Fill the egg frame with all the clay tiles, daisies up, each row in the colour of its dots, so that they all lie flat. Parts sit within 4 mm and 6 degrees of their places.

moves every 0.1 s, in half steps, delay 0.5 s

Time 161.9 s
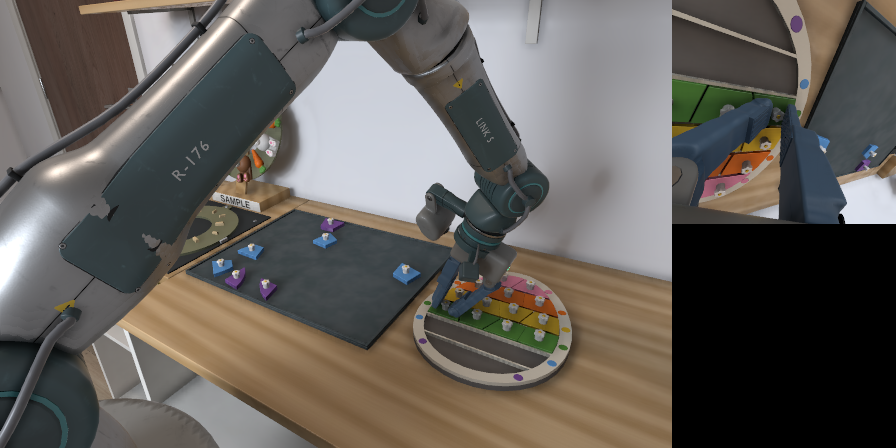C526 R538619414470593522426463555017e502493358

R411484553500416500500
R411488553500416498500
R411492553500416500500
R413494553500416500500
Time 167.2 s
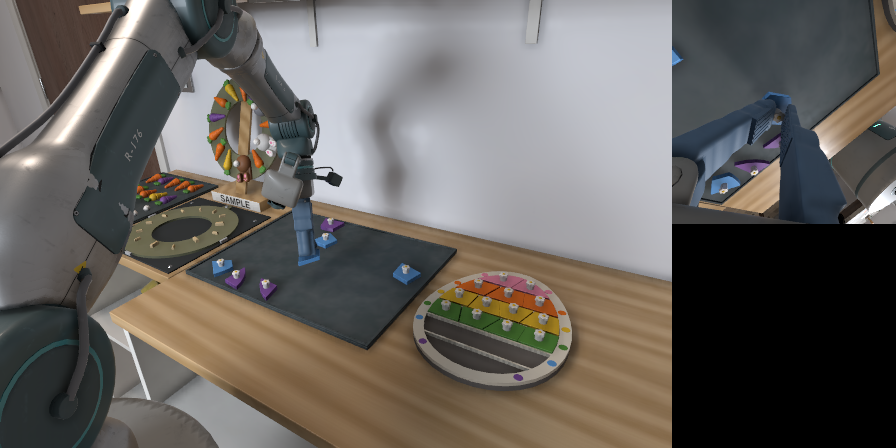C526 R483610445502594465494465406012e460497390

R602496413496584498500
R600496413498584498500
R602496415498582498500
R604498415496582498500
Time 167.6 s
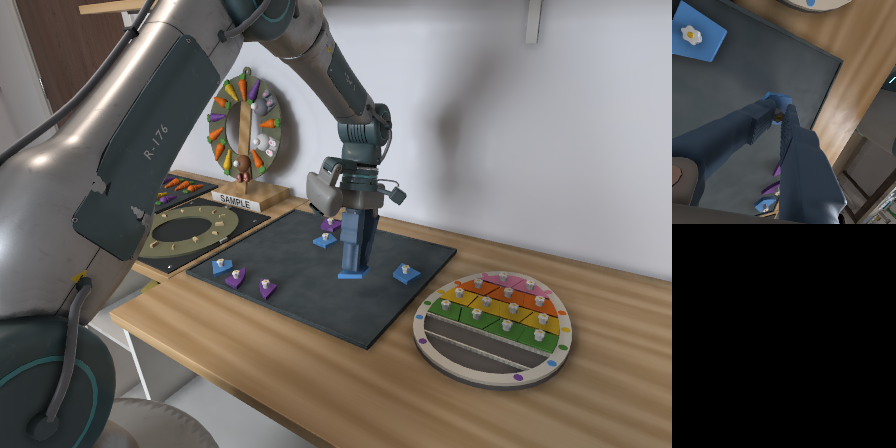C526 R504609428483593469441465427012e477493380

R604502415496582500500
R602506417496582500500
R591510424498574500500
R576512438498562500500
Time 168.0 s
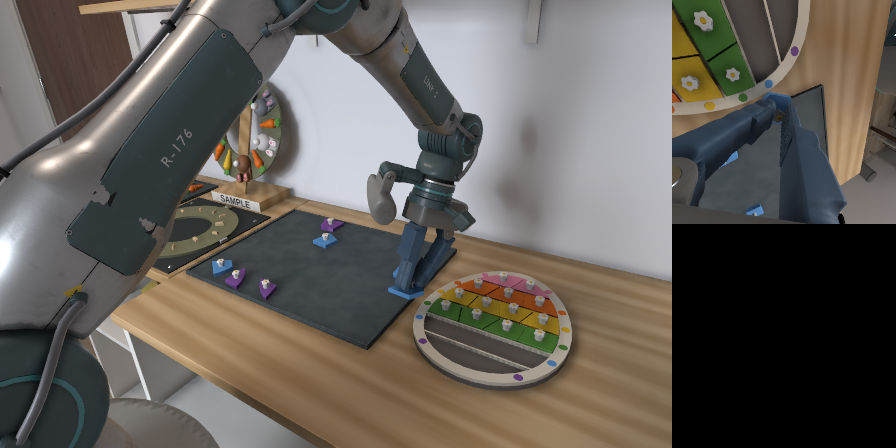C526 R525609411467593481411463474012e493491367

R552512456498542500500
R533508472498526498500
R515504488500512498500
R504500496
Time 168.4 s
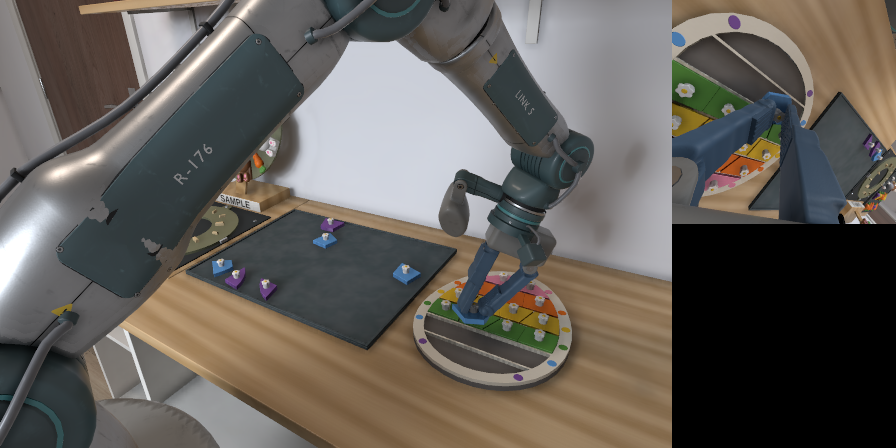C526 R547610394461592500412463529012e506493353

hold
hold
hold
R498508498
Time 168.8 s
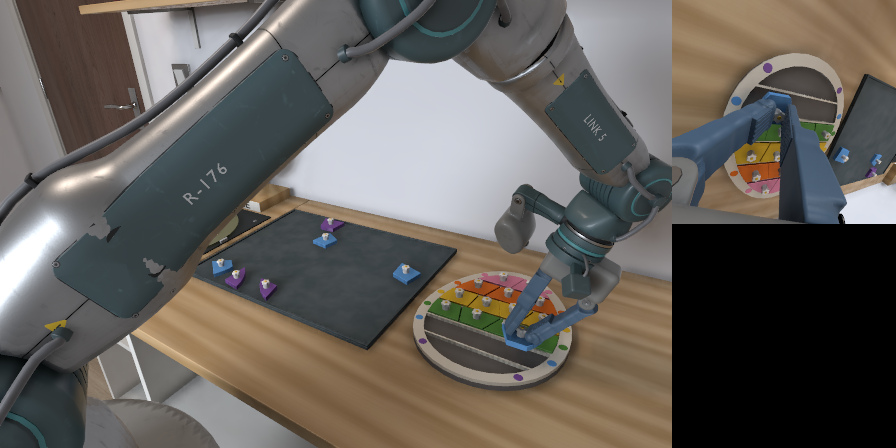C526 R559612385463592512427463557012e513496345

R498520498498500502500
R498524498
R498518498
R498512498
R498508498
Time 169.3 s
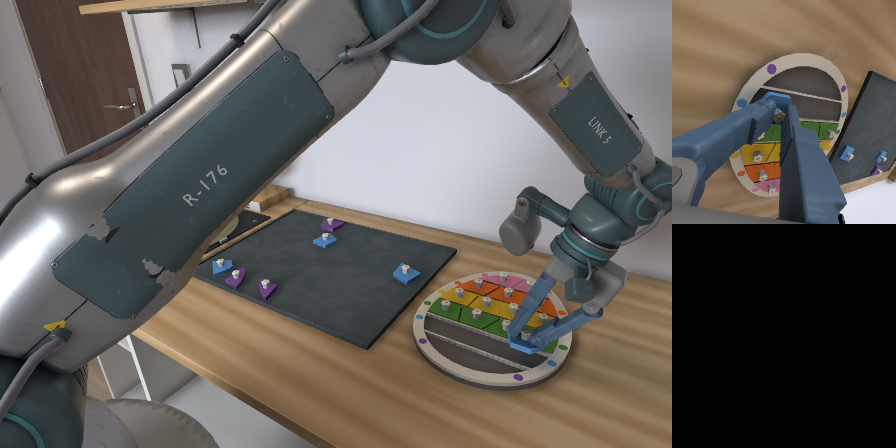C526 R560613384464592513428463559012e513496344

R504502500
R508500499502500498500
R506500499511500491500
R500504498520500484500
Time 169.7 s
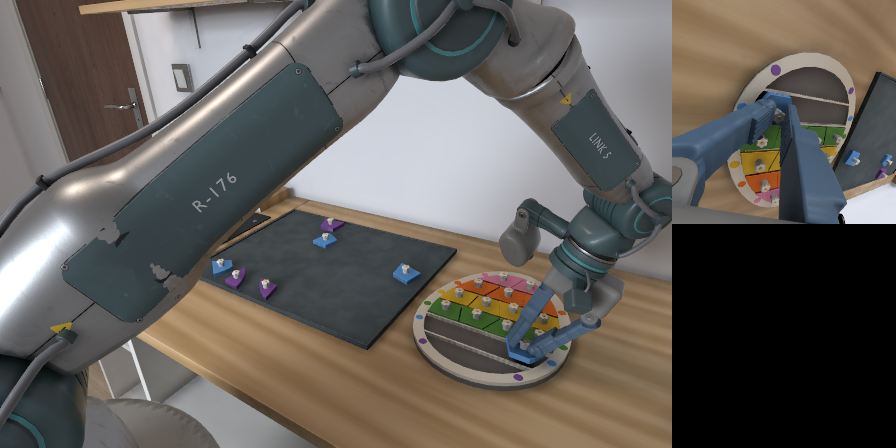C526 R560618384462592512428463559012e515499345

R498502496517500486500
R498504496506500495510
R498500498500500500504
hold
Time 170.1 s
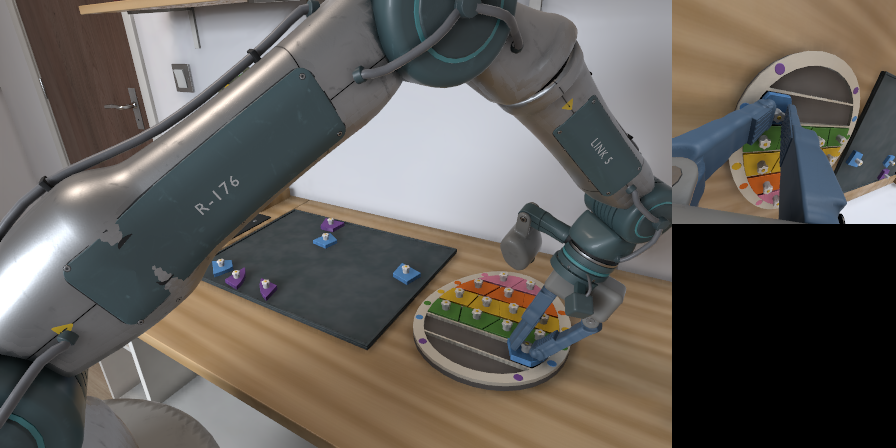C526 R561619384463592512428463559012e516500345

hold
hold
hold
hold
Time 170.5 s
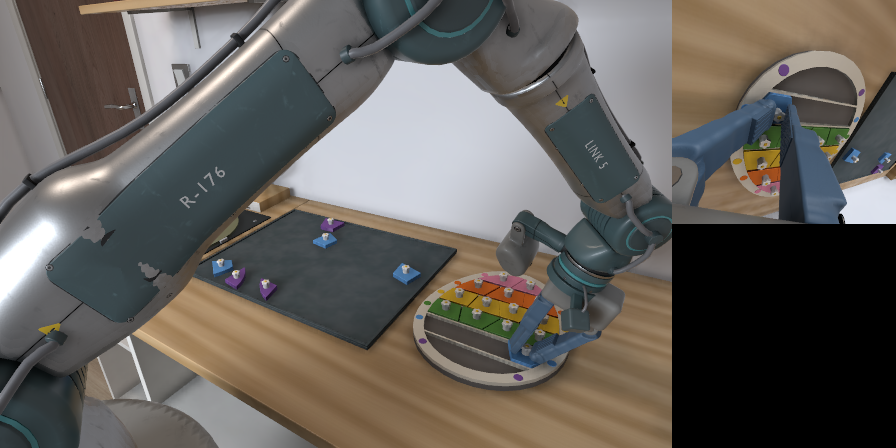C526 R561619384470593521425463555012e514496342

hold
R498478498
R496460502500498500500
R488456515500484500500
R475466535500468500500
R460476560500446500500
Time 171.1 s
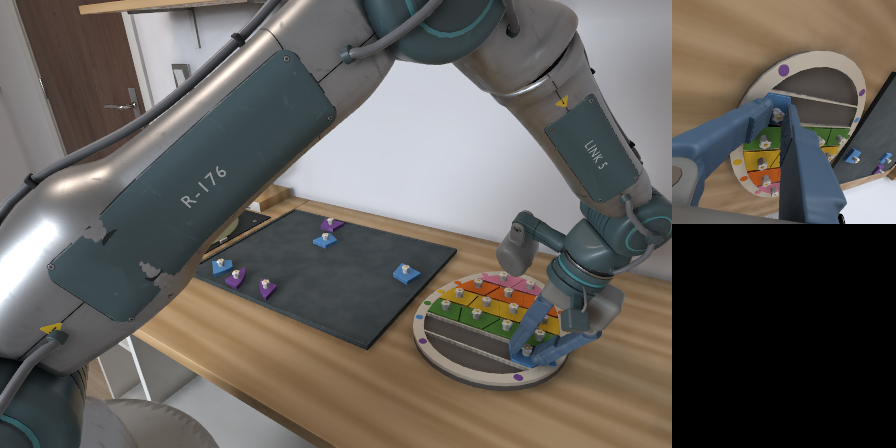C526 R561620384470593521425463555016e514496342

R450480580500432500500
R445486588500424500500
R447492588500422498500
R449496586500422498500
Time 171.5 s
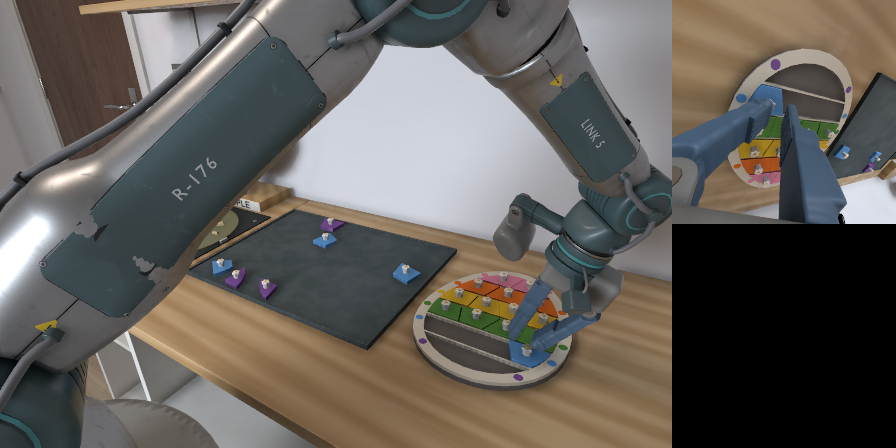C526 R559613386469593519421463550016e512493342

R449500586500424500500
R449500586500424500500
R449500586502422500500
R449502586502422500500
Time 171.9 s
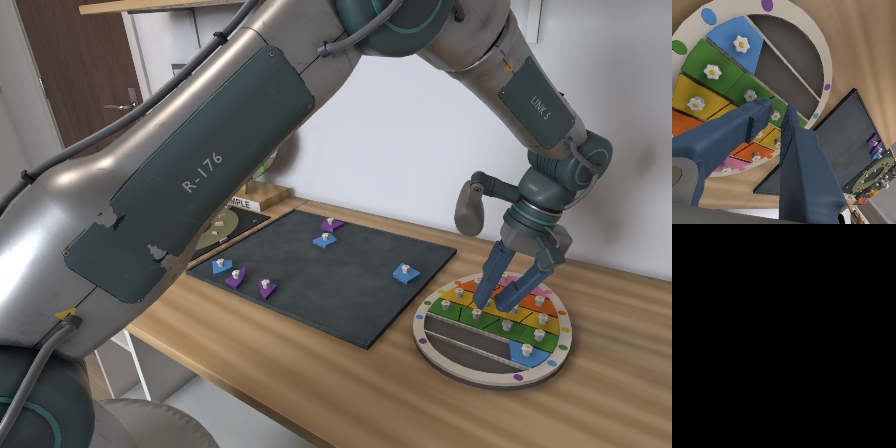C526 R550610402464593502407464508016e507496354

R451506586502426500500
R458512577502434500500
R464518564502444500500
R474518543502460500500
